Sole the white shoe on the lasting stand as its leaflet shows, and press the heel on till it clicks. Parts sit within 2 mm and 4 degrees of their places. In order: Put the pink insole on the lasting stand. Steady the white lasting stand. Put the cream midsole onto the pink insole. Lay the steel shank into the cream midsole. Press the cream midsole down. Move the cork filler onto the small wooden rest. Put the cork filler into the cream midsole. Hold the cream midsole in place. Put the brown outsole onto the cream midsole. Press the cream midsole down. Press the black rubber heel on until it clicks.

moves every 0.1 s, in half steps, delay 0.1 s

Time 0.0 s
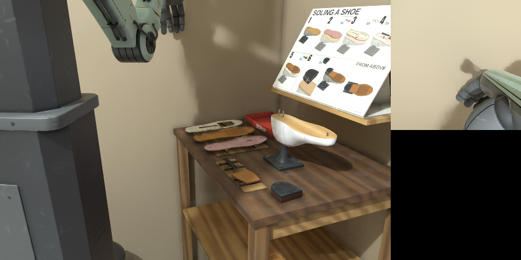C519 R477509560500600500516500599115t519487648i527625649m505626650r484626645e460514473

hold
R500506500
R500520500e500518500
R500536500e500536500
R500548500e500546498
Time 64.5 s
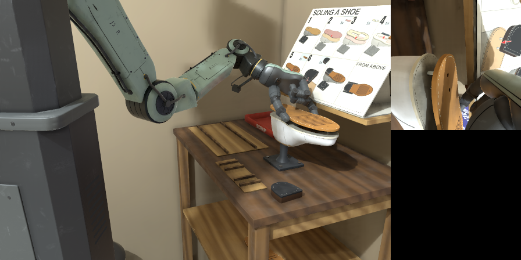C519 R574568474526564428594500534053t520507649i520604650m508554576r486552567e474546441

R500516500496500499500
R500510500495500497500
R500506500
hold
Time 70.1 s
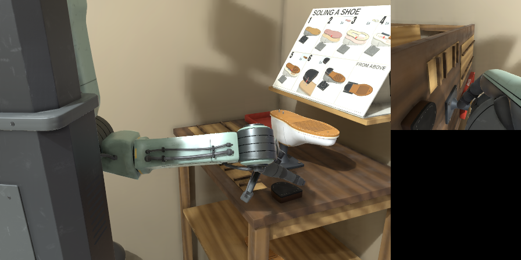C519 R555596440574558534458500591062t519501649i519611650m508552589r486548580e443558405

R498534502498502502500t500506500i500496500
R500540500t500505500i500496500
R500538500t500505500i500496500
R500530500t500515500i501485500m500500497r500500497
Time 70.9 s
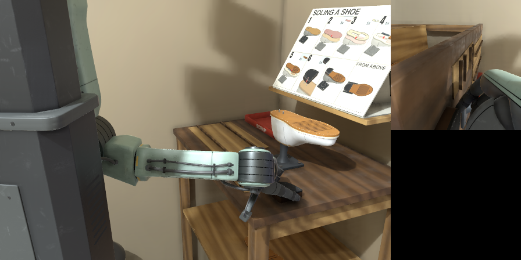C519 R555608440573559533459500591048t519510649i519603650m508552589r487548580e444558405

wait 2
Rt500503500i500499500
Rt500506500i500496500
hold
Rt500505500i500495500
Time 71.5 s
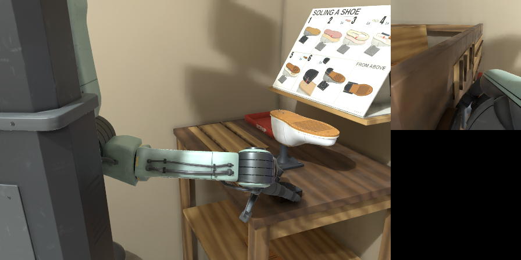C519 R555608440573559533459500591045t519512649i519601650m508552589r486548580e444558405

Rt500504500i500495500
Rt500504500i500495500
Rt500499500i500499500
Rt501514498i502485498m500500498r500500498
Rt502531494i504469494m500500496r500500496
Rt504544489i506458489
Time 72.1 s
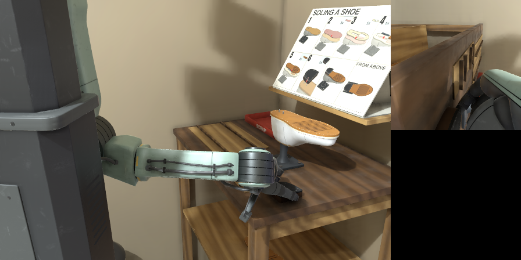C519 R555608440573559533459500591038t520517648i520595650m508552588r486549579e444558405

Rt503542489m500500496r500500496
Rt504544488i506457487m500500496r500500497
Ri505457487m500500496r500500497
Rm500500496r500501497
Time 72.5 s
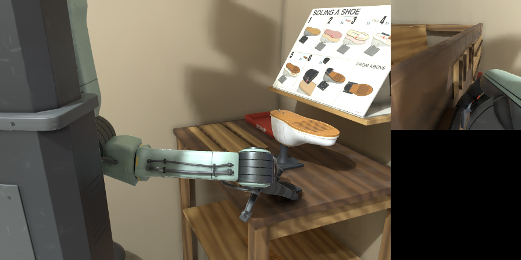C519 R555608440574559533459500591036t519518649i522595650m508553583r486549574e444558405

hold
Rm500500496r500501497
hold
R498498500m500501497r500501497
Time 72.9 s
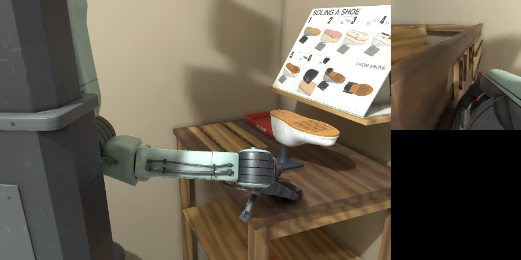C519 R555608440573559533459500591036t519518649i521595650m508553578r486550570e444558405

R498488502
R499478504
R497462513t505544487r500501499
R491448523
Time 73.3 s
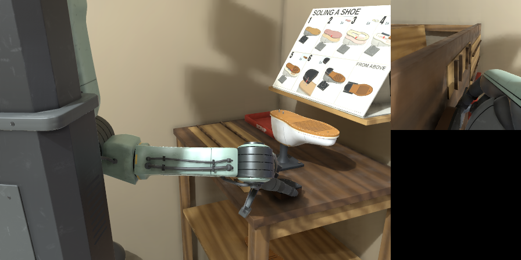C519 R555605441573559533459500591037t519518649i521595650m508554576r486551568e443558405

R484432540500502500500
R480420556500504500500
R475418565
R476418569502502500500
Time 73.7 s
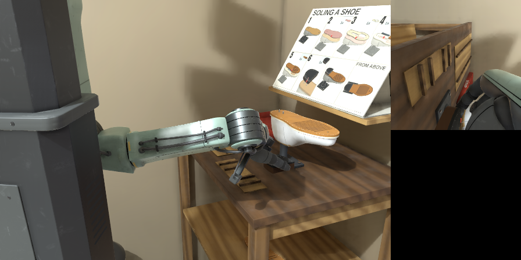C519 R551589451574560531461501592037t520518649i521595650m508554576r486551567e439558406

R477420571502504500500
R479420574502504500500
R487424579502502500500
R498430584502502498500
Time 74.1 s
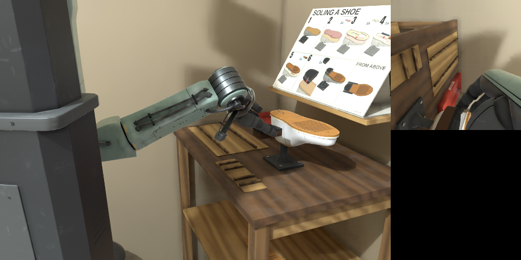C519 R546572467575560528464501593037t520518649i521595650m508554576r486551567e436558405

R519444588502504500500
R542458587502504500500
R558478579502502500500t506543488
R564492566
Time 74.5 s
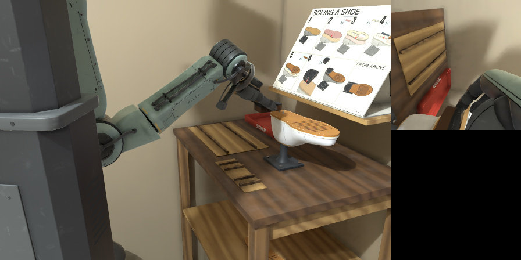C519 R552560486576560526467501594037t520518649i521595650m508554576r486551567e448558409

R555500543502500500500
R540504524
R520504508
hold
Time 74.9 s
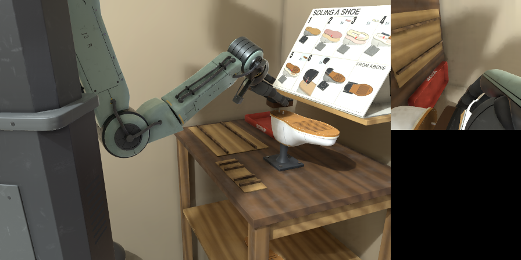C519 R562560495576560526468500595037t522518649i521595650m508554576r486551567e460555416

R502500498
Rt502544487
hold
hold
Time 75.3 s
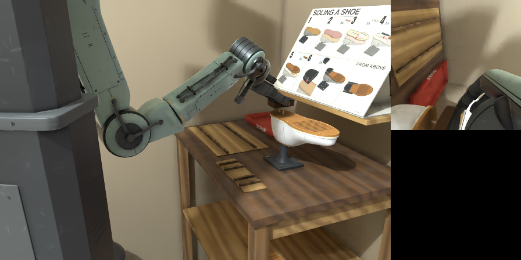C519 R562561494576559526467500595037t522518649i521595650m508554576r486551567e461555416

R502504500
R504506501498498500500
R507510503496496501500
R511514504496496501500
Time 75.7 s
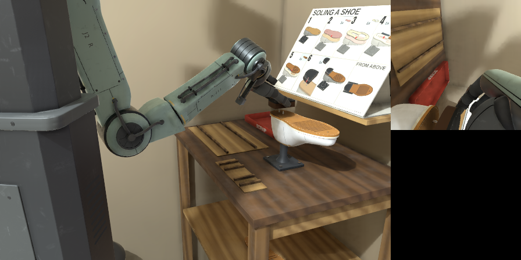C519 R563562495576560526466501594037t521518649i521595650m508554576r486551567e461555416

R511518504496498501500
R507522503496498501500
R500522502
R498520500
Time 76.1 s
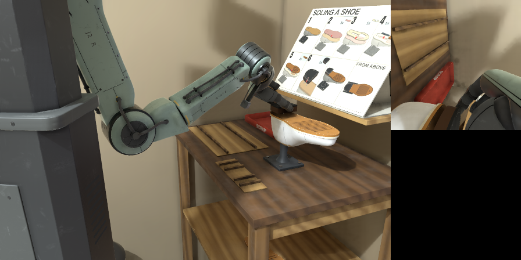C519 R565566495575561526465503593037t521518649i521595650m508554576r486551567e463555417

R500516500
R500512500
hold
R502510502
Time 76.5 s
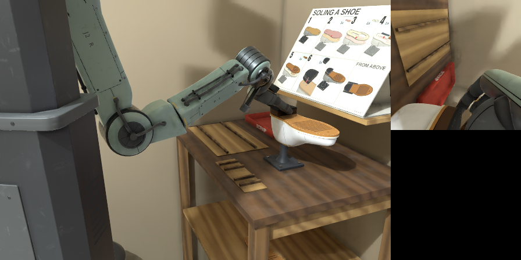C519 R565568495575560527465503593037t521518649i520595650m508554576r486551567e463555416

hold
hold
R502502502
R502496502
R502496502
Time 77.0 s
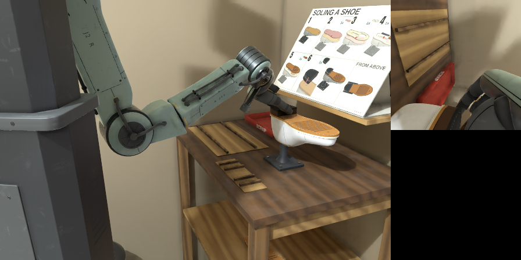C519 R565567495575561527464503593037t521518649i520595650m508554576r486551567e463555416

hold
R500498502
hold
Rt500534492i503467492
Rt500512499i501488499
Rt500499500i501500500
Ri500501500
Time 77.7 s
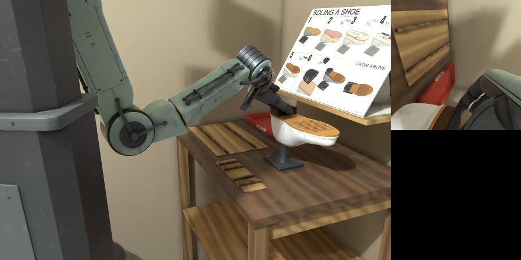C519 R565567495575561527464503593038t522517649i520595650m508554576r486551567e463555417

Ri500501500
Rt500501500i500501500
Rt499498500i500503500
Rt498494499i500507500m500499504r500499503
Rt497492499i499508500m500499508r500499506
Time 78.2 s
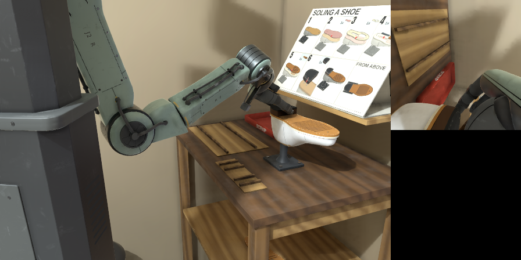C519 R565567495575561526464503593042t523514649i521598650m508554576r486551567e463555417

Rt498496500i499504500m500498509r500499506
Rt499500500i499500500m500500507r500499507
Ri499498500m500500505r500499506
Ri500498500m500501504r500499505
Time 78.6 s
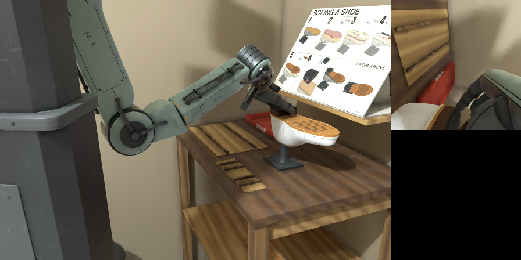C519 R565567495575561526465503593050t520508648i520604650m508552586r486550575e463555417

hold
Rr500499501
R500498500
R498486498
